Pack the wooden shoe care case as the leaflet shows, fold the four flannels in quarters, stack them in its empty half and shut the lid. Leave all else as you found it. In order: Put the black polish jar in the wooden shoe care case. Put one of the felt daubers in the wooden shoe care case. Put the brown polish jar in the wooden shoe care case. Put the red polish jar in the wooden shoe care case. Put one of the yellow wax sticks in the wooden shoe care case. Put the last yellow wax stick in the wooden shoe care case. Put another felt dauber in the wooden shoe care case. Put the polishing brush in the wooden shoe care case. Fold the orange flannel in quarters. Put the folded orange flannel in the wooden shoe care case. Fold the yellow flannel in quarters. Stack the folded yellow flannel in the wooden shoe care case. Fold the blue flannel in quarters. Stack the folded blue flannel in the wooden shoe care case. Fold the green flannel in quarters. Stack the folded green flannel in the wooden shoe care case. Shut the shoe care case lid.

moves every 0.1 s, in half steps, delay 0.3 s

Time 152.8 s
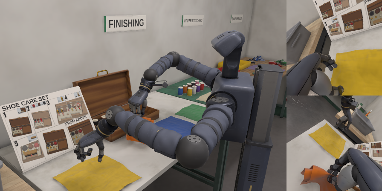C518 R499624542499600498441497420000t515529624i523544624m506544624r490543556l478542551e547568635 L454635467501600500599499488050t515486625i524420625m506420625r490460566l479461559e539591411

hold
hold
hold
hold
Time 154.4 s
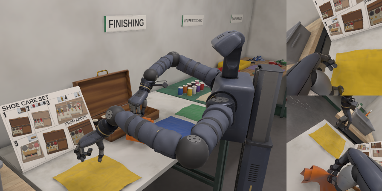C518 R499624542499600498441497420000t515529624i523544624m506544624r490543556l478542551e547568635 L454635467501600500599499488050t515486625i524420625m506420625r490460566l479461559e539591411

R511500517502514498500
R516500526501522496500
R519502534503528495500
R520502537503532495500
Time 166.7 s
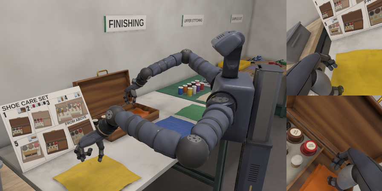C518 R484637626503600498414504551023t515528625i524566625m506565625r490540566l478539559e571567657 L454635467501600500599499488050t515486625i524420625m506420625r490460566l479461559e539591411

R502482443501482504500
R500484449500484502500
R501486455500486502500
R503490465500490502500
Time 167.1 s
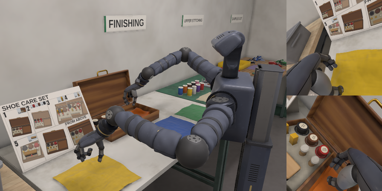C518 R485633613501600500408501539023t515528625i524566625m506565625r490540566l478539559e568564654 L454635467501600500599499488050t515486625i524420625m506420625r490460566l479461559e539591411

R503492477500492500500
R500496490500496500500
hold
R500500500
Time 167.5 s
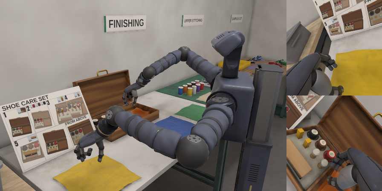C518 R485630605500600500405500530023t515528625i524566625m506565625r490540566l478539559e566562652 L454635467501600500599499488050t515486625i524420625m506420625r490460566l479461559e539591411

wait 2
B500500505
B500500515
B500500527
R499500496 L501500496 B500500537
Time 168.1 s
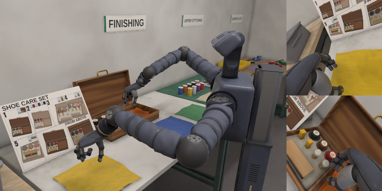C518 R485630604500600500404500529023t515528625i524566625m506565625r490540566l478539559e566562652 L454635467501600500599499488050t515486625i524420625m506420625r490460566l479461559e539591411

B500500547
B500500556
R500500498 L502500498 B500500563
B500500569
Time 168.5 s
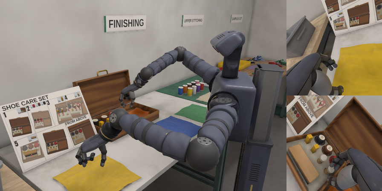C518 R480630595500600500403500522023t515528625i524566625m506565625r490540566l478539559e557562648 L459635457501600500600499495050t515486625i524420625m506420625r490460566l479461559e548591406

L502500498500498500500 B499500574
B499500578
B499500580
R500498500 B500500581
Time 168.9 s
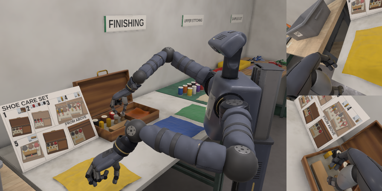C518 R471630569500600500400500504023t515528625i524566625m506565625r490540566l478539559e537562636 L475635430501600501599499513050t515486625i524420625m506420625r490460566l479461559e572591396

L500500500 B500500581
B500500579
B499500574
B499500569
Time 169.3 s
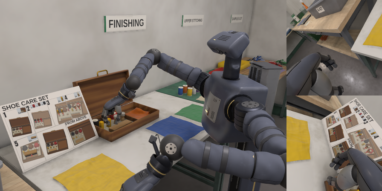C518 R466630535500600500402500481023t515528625i524566625m506565625r490540566l478539559e514562615 L503635400501600501593499537050t515486625i524420625m506420625r490460566l479461559e604591390

B499500563
B500500556
L497500501 B500500546
R500500503 B499500536
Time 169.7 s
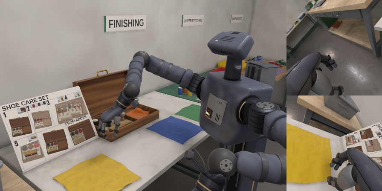C518 R469630502500600500409500460023t515528625i524566625m506565625r490540566l478539559e498562591 L535635379500600501582499557050t515486625i524420625m506420625r490460566l479461559e636591392

R499500504 L497498503 B499500526
L499498504 B500500516
R497500503 L496498502
L494500500500502500500
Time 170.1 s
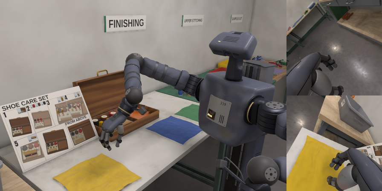C518 R474630482500600501415500447023t515528625i524566625m506565625r490540566l478539559e491562574 L557635369500600501573499568050t515486625i524420625m506420625r490460566l479461559e655591396

hold
L501500501
hold
hold
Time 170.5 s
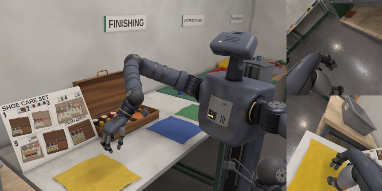C518 R475630478500600500417500444023t515528625i524566625m506565625r490540566l478539559e490562571 L561635368500600501572499570050t515486625i524420625m506420625r490460566l479461559e659591397

hold
hold
R495502503500498500500t500499500i500501500m500501500 L487500515
R486506506499496499500t500491500i500510500m500510500 L472500531
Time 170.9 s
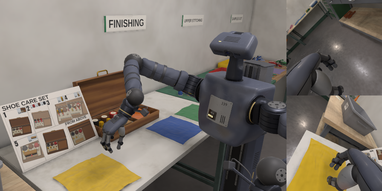C518 R475630479500600500417500445023t515528625i524566625m506565625r490540566l478539559e490562571 L561635368500600501572499569050t515486625i524420625m506420625r490460566l479461559e659591397

R475510510499494499500t500487500i500514500m500514500 L454502548500502503500
R468512512499492499500 L442502561
R467512510497490500500 L437502567501500501500
R467512510497490500500 L437502567503500503500
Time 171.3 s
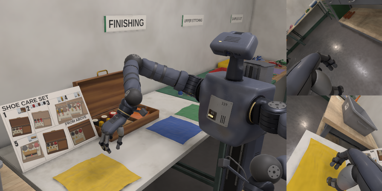C518 R474631479501600500418500443033t515523625i524571625m506571625r490540566l478539559e490563572 L557635372500600501572500569050t515486625i524420625m506420625r490460566l479461559e657591397

R467512513497490500500 L437502567502502504500
R467512513499490499500 L437502567e434504489
R468514512497490497500 L437502567500502503500e429502493
R467512510496492499500 L437500567e426502496
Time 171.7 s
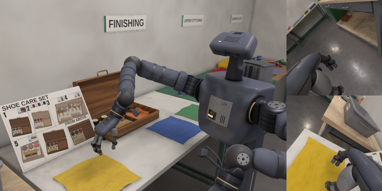C518 R466633482501600498422500437050t515515625i524580625m506579625r490540566l478539559e489566576 L544636386498600502573500569050t515486625i524420625m506420625r490460566l479461559e645593394

R468512512497492500500 L437502567503500503500
R468512512499490499500 L437502567
R468512512499490499500 L437502567500502503500
R465512512497490500500 L437502567500502503500
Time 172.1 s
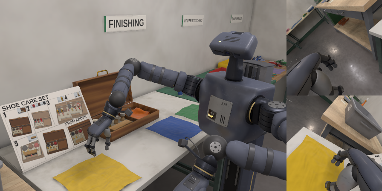C518 R459636484502600496426499432050t515515625i524580625m506579625r490540566l478539559e488569580 L531636401496600502573501568050t515486625i524420625m506420625r490460566l479461559e630594392

R467512513497490500500 L438504566
R468512512497492500500 L437506567502500504500e423504520
R468512512499492499500 L436508566502502504500e425502524
R468516512497490497500 L437508564e422504530
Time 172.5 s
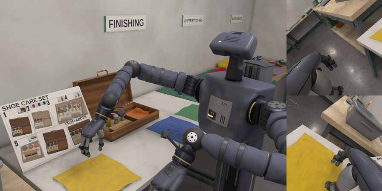C518 R452639487503600496432499427050t515515625i524580625m506579625r490540566l478539559e488573582 L517637415494600504574502567050t515486625i524420625m506420625r490460566l479461559e613596394

R469518510496490499500 L438512566e424506534
R471520509497490500500 L438514566
R474522509499492499500 L438516566
R481528507499494499500 L438518566
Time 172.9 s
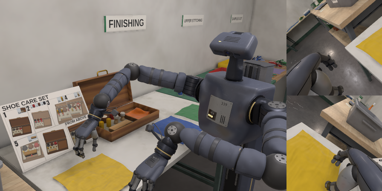C518 R446642489505600494437498422050t515515625i524580625m506579625r490540566l478539559e487576584 L503639429493600504574502567050t515486625i524420625m506420625r490460566l479461559e596597399

R486532504 L437518564
R489534503 L438520563e436510556
R493536502 L440528561e439506559
R497536500 L446538557
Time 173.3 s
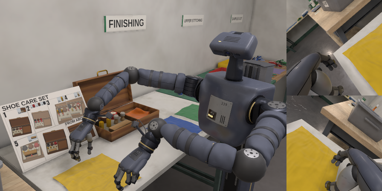C518 R441647490506600493442497419050t515515625i524580625m506579625r490540566l478539559e487581583 L490642443493600504574502567050t515486625i524420625m506420625r490460566l479461559e580599409

R497534500 L462550539
R497528500 L480558520
R499520499 L492550506
R500512497 L499536501
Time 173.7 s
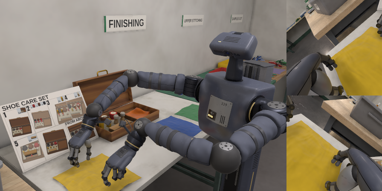C518 R439655491506600493441497419050t515515625i524580625m506579625r490540566l478539559e486585582 L478649455493600504574502567050t515486625i524420625m506420625r490460566l479461559e567601421

R501506499 L500518500
hold
hold
hold
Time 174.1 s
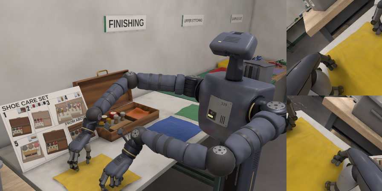C518 R439659490506600493441497419050t515515625i524580625m506579625r490540566l478539559e486588581 L476659457493600504574502567050t515486625i524420625m506420625r490460566l479461559e565607425

R500502500 L500502500
R500508500 L500506500
R500510500 L500508500
R500506500 L500506500
R500506500 L500506500
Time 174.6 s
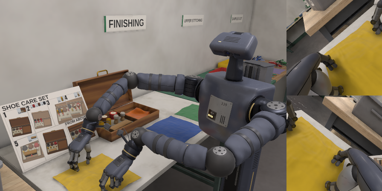C518 R439659490505600493441497419050t515515625i524580625m506579625r490540566l478539559e486588581 L476659457493600504574503567050t515486625i524420625m506420625r490460566l479461559e565608425

R500508500 L500508500
Rt500499499
L500510500
R500508500 Lt500501500
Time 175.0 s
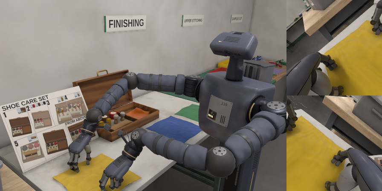C518 R439660490505600493441497419050t515514625i524580625m506579625r490540566l478539559e486588581 L476660457493600504574503567050t515485625i524420625m506420625r490460566l479461559e565608426

R500508500
hold
R500508500
Rt500500501
Lt501502500
R500510500
R500510500
hold
Rt501505500i500495500m500495500 Lt500496500i500505500m500505500
hold
Ri500495500m500495500 Lt500495500i500505500m500505500
R500508500t500505500i500495500m500495500 Li500505500m500505500
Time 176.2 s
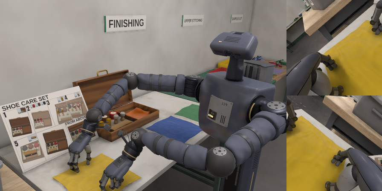C518 R439660490506600493441497419050t514514624i524579625m506579625r490540566l478539559e486589580 L476660457493600505574502567050t515485624i524420625m506420625r490460566l479461559e565608426

Ri500495500m500495500 Lt500496500i500505500m500505500
Rt500504500i500495500m500495500 Lt500501500i500505500m500505500
R499510499t500505500i500495500m500495500 L499510499i500505500m500505500
Rt500505500i500495500m500495500 Li500505500m500505500
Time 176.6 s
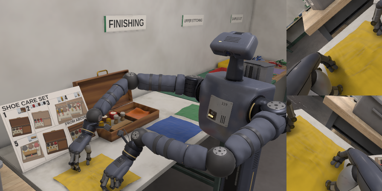C518 R439660490506600493441498419040t515518624i524572625m506572625r490540566l478539559e486589580 L476660457493600505574502567041t515483624i524427625m506427625r490460566l479461559e565609426

Rt500505500i500495500m500495500 Li500505500m500505500
Rt500505500i500495500m500495500 L499512499i500505500m500505500
Rt500506500i500495500m500495500 Li500505500m500505500
Rt500506500i500495500m500495500 Li500505500m500505500
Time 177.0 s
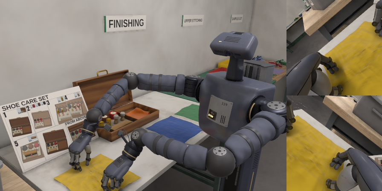C518 R439660490506600493441497419030t515521625i524566625m506566625r490540566l478539559e486588580 L476660457493600505574502567035t515483624i524434625m506433625r490460566l479461559e565609426

Rt500506500i500494500m500495500 L500510497i500505500m500505500
Rt500506500i500494500m500495500 Li500505500m500505500
Rt500506500i500494500m500495500 Li500505500m500505500
R499510501t499506500i500494500m500495500 L500510500i500505500m500505500
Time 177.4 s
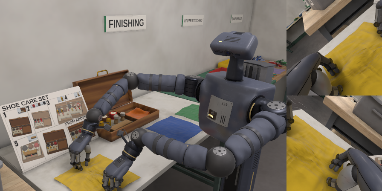C518 R439660490505600493441497419020t515525625i524560626m506560625r490540566l478539559e486589580 L476660457493600505574502567029t515484624i524440625m506439625r490460566l479461559e565609426

Rt499506500i500494500m500495500 Li499506500m500505500
Rt499506500i499494499m500495500 Li499506499m500505500
Rt499507500i499495499m500495500 Li500506499m500505500
Rt499508499m500495500 Li500505499m500505500
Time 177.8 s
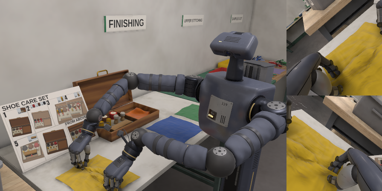C518 R439660490505600493441497419007t516531625i524553626m506554625r490540566l478539559e486589580 L476660457493600505574502567023t515484624i524446626m506446625r490460566l479461559e565609426

Lt501490500i499502499m500502499
Rt501518494i498493497m499493496r500500499l501500499 Lt502474495i497508496m499508495r500500498l500500498
Rt503532487i495486494m498487492r500500497l501501498 Lt504461488i495514493m498514491r500500497
Rt505541478i493482491m498482488l501500497 Lt504464486i495515493m498515491r500500497l500500497
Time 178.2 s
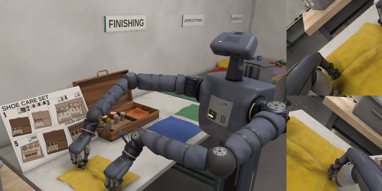C518 R439660490505600492441497419000t515535626i524548625m506549626r490540566l478539559e486588580 L476660457493600505574503567016t515483624i524453625m506452625r490460566l479461559e565609426

R499510501r500500497l501500497 Lm498513493r500500497
Rr500500497l500500498 L500508497t504469487i494515492r500500497l501499498
Rr500500497l500500498 L500510497t504468486m498513492r500500497l501499498
Rm498483489r500500497l500500498 Lt504467486r500500497l501499498
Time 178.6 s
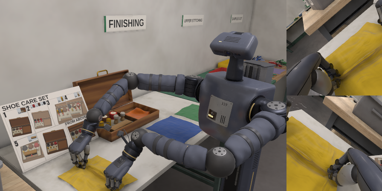C518 R439660490505600492441497419000t514538625i524546624m506548625r490540563l479539557e486589580 L476661458493600505574502567000t515468622i523456624m505457622r490460563l479461557e565609426

R497510503r500500497l501501498 Lt504467485l500500498
Rl500501498 Li494514492r500499497l500500498
Rr500501498l500501498 Lt504467485l500500498
R499512501 Ll500499498
Rl500501499 L500512497r499499499
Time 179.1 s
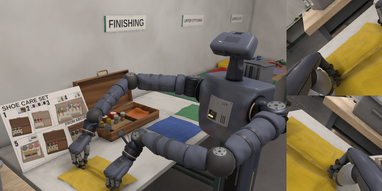C518 R439660490505600492441497419000t515539624i524546624m506547625r490540559l479540554e486589580 L476661457492600505574503567000t516468623i524456624m506457623r490460559l479460554e565609426

Rr499501499l500501499 Li494516491
Lr500499499
Rr500501499 Lr500499499
Rr500501499
R497510503 Lr500499499
Rr500502499
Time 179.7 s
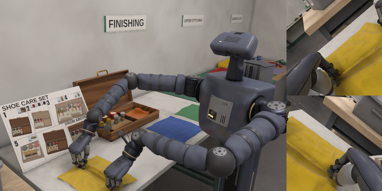C518 R439660490505600492441497419000t515539624i524546624m506547625r490542556l478541551e486589580 L476661458492600504574503567000t516467623i523454624m506457623r490458556l479459551e565609426

L500510497
hold
R499512501
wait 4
R499502504 L500502497
R499492504503500497500 L500492497501500499500
R497476503504500498500 L500474497503500497500
R499460501504500498500 L501458499503500497500
R501452501503500497500 L503452500504500498500
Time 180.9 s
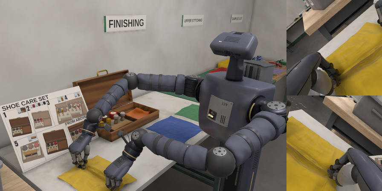C518 R439660490505600493441497419000t515539624i524546624m506547625r490543556l478541551e486589580 L476661457493600504574503567000t516467623i523454624m506457623r490457556l479459551e565609426

R500452503504500496500 L503456500503500497500
R497454503 L500456500503500497500
R497456503504500498500 L500456500504500496500e497472497
R500454503505500497500 L501456499504500496500e497470497
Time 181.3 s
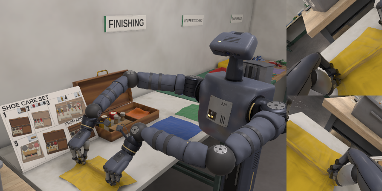C518 R439653490507600495441500419000t515539624i524546624m506547625r490543556l478541551e486585581 L476653457494600507574500567000t516467623i523454624m506457623r490457556l479459551e565606425

R501454501504500496500 L501456499503500497500
R499454501504500496500 L503456500503500497500
R497456503 L503456500504500496500
R497454503504500498500 L503456500504500496500
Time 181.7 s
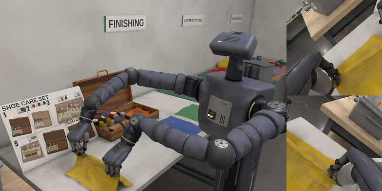C518 R439644491510600498441504419000t515539624i524546624m506547625r490543556l478541551e486581581 L476644458497600509574496567000t516466623i523454624m506457623r490457556l479459551e564600425

R502454504505500497500 L503456500504500498500
R506458511505500497500t505537480 L509460505504500498500
R514466518504500496500 L516466515504500496500
R520476526503500497500e507482525 L522476523504500496500
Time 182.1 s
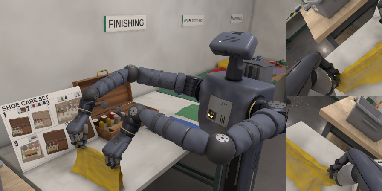C518 R439635491512599501442508419000t515539624i524546624m506547625r490543556l478541551e487578580 L477635458500599512574492567000t516466623i523454624m506457623r490457556l479459551e563596425

R524486533503500497500e509482532 L527488530
R527494535503500497500 L530496532503500497500
R529500537504500498500 L531500531
R527500535504500498500 L531502531503500497500e503500497
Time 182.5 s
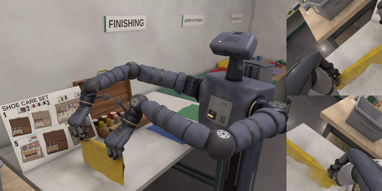C518 R442628494515599504442512420000t515539624i524546624m506547625r490543556l478541551e488574582 L479627461502599515574489567000t516466623i523454624m506457623r490457556l479459551e563593425

R527500535503500497500 L530504532503500497500e501500499
R527500535503500497500 L532502534503500497500
R529502537 L532502534503502497500
R529500534503500497500 L532502534503502497500
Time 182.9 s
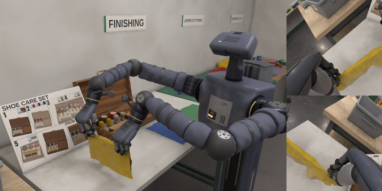C518 R449627501516598506442514420000t515540624i524546624m506548625r490543556l478541551e490572590 L485627468503599517573487567000t516466623i523454624m506457623r490457556l479459551e563593425

R529500534 L532502534503500497500e500490500
R527500535504500498500 L533502532503500497500e500474497
R529500537504500498500e516504536 L531500531503500497500e500480500
R530502535503500497500 L531502531503500497500e497492503
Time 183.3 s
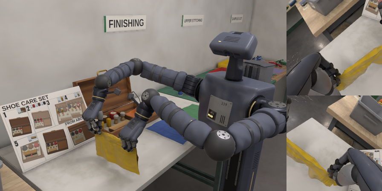C518 R455627508518598507442516420000t515540624i524546624m506548625r490543556l478541551e492573598 L492627475505598518573484566000t516466623i523454624m506457623r490457556l479459551e563594425

R527498533503500497500 L530500532503500497500e496486504
R526502531e509498516 L529504531503500497500e497480503
R521498527503500497500e513506525 L525502526e497482503
R517500523 L519502517501500499500
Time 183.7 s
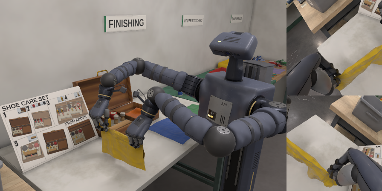C518 R461627515519598509442519420000t515540624i524546624m506548625r490543556l478541551e495573605 L498627482506598520573482566000t516466623i523454624m506457623r490457556l479459551e562590425

R511500515 L513502512
R505500507 L507500507
L504502501501502499500
L503502500
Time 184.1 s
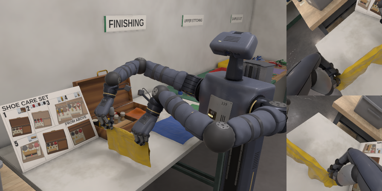C518 R466627521521597510443521421000t515540624i524546624m506548625r490543556l478541551e498574610 L503627487507597521573480566000t516466623i523454624m506457623r490457556l479459551e562587426

R499500501
hold
hold
hold
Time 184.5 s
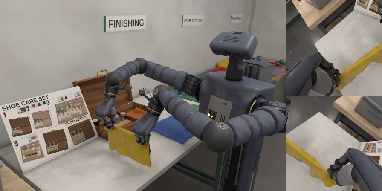C518 R467627522521597511443521421000t515540624i524546624m506548625r490543556l478541551e498574611 L504627488508597522573479565000t516466623i523454624m506457623r490457556l479459551e562587426

hold
hold
hold
hold
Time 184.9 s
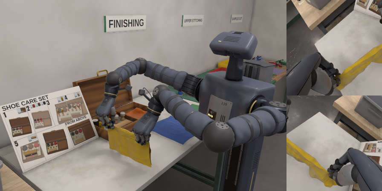C518 R467627522522597511443521421000t515540624i524546624m506548625r490543556l478541551e498574611 L504627488508597522573479565000t516466623i523454624m506457623r490457556l479459551e562587426

hold
R496508502 L500508500
R496516502501500501500 L497516500
R493526499503500500500 L494526500501500499500
R490530496 L491532498503500497500
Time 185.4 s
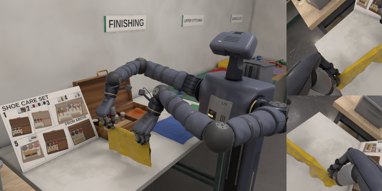C518 R467627522522597511443521421000t515540624i524546624m506548625r490543556l478541551e498574611 L504627488508597522573479565000t516466623i523454624m506457623r490457556l479459551e562587426

R487532491501500499500 L488534492
R484530485501500499500 L485530487503500497500
R482526481501498499500 L482528481
R480522480503500497500 L480524477503500500500
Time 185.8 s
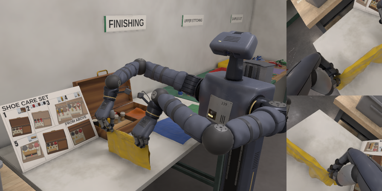C518 R466632522522597512443522421000t515540624i524546624m506548625r490543556l478541551e497575610 L503632488509597523572478565000t516466623i523454624m506457623r490457556l479459551e561590427

R480520477 L482524478503500500500
R482522478503500500500 L483524477503500497500
R480522480503500500500 L482524478503500497500
R482524481503500497500 L482524478503500497500
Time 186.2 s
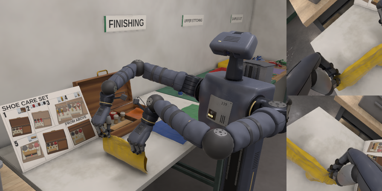C518 R462637518524596513443525421000t515540624i524546624m506548625r490543556l478541551e494576605 L499637485510596524572476565000t516466623i523454624m506457623r490457556l479459551e562593426

R482524481503500497500 L482526478504500498500
R482524481 L483526480504500498500
R482524478504500498500e490502467 L483526480
R482524481e488504462 L483526480503500497500e500504500
